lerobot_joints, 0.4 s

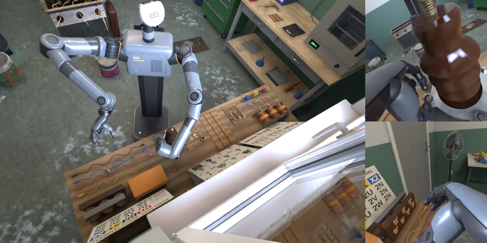R joints 112 82 -113 123 -131 63 -28, 578 -214 324, 55 34 -76, 52 -86 -1, 72, tips 17 2 124, 28 91 125, 6 91 124, -13 40 66. L joints 77 32 -101 50 -50 90 55, 511 97 124, -8 17 -98, 89 47 1, 11, tips 18 -27 107, 26 -66 109, 6 -44 74, -13 -41 65. Torso joints 744. Base. Camera 987 66 1344, -46 13 -88, 4 99 12
{"right_j1.pos": 111.8, "right_j2.pos": 81.8, "right_j3.pos": -113.2, "right_j4.pos": 123.1, "right_j5.pos": -131.4, "right_j6.pos": 62.7, "right_j7.pos": -27.8, "right_grip.pos": 75, "right_thumb_x.pos": 16.5, "right_thumb_y.pos": 2.4, "right_thumb_z.pos": 123.7, "right_index_x.pos": 27.6, "right_index_y.pos": 90.6, "right_index_z.pos": 124.6, "right_middle_x.pos": 5.6, "right_middle_y.pos": 90.7, "right_middle_z.pos": 124.3, "right_ring_x.pos": -13.1, "right_ring_y.pos": 40.3, "right_ring_z.pos": 66.4, "left_j1.pos": 76.9, "left_j2.pos": 31.8, "left_j3.pos": -101.4, "left_j4.pos": 50.2, "left_j5.pos": -49.6, "left_j6.pos": 90.0, "left_j7.pos": 55.2, "left_grip.pos": 12, "left_thumb_x.pos": 17.5, "left_thumb_y.pos": -27.0, "left_thumb_z.pos": 107.2, "left_index_x.pos": 25.7, "left_index_y.pos": -65.9, "left_index_z.pos": 109.5, "left_middle_x.pos": 5.6, "left_middle_y.pos": -43.5, "left_middle_z.pos": 73.5, "left_ring_x.pos": -13.2, "left_ring_y.pos": -40.5, "left_ring_z.pos": 65.4, "t1.pos": 744.0, "forward.pos": 0.0, "left.pos": 0.0, "turn_left.pos": 0.0}

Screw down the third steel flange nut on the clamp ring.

{"right_j1.pos": 111.7, "right_j2.pos": 81.8, "right_j3.pos": -113.2, "right_j4.pos": 122.8, "right_j5.pos": -131.4, "right_j6.pos": 62.5, "right_j7.pos": -27.9, "right_grip.pos": 75, "right_thumb_x.pos": 16.6, "right_thumb_y.pos": 2.7, "right_thumb_z.pos": 123.7, "right_index_x.pos": 27.2, "right_index_y.pos": 90.5, "right_index_z.pos": 124.5, "right_middle_x.pos": 5.6, "right_middle_y.pos": 90.9, "right_middle_z.pos": 124.4, "right_ring_x.pos": -13.3, "right_ring_y.pos": 40.2, "right_ring_z.pos": 66.5, "left_j1.pos": 76.8, "left_j2.pos": 25.5, "left_j3.pos": -102.2, "left_j4.pos": 38.6, "left_j5.pos": -48.3, "left_j6.pos": 93.8, "left_j7.pos": 53.9, "left_grip.pos": 12, "left_thumb_x.pos": 17.4, "left_thumb_y.pos": -27.1, "left_thumb_z.pos": 107.2, "left_index_x.pos": 25.2, "left_index_y.pos": -66.1, "left_index_z.pos": 109.4, "left_middle_x.pos": 5.6, "left_middle_y.pos": -43.5, "left_middle_z.pos": 73.9, "left_ring_x.pos": -13.2, "left_ring_y.pos": -40.2, "left_ring_z.pos": 66.4, "t1.pos": 744.0, "forward.pos": 0.0, "left.pos": 0.0, "turn_left.pos": 0.0}
